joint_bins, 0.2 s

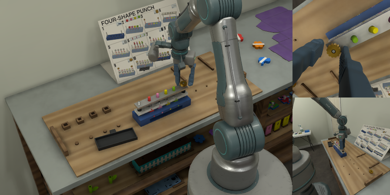R joints 22 23 113 -1 44 33, 482 -182 121, -1 0 -100, 81 59 -1, 37. Torso joints 191. Base. Camera -482 761 1174, 60 -47 -65, -64 -77 -4

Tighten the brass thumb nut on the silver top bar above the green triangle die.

128 125 133 129 126 37 104 128 128 128 128
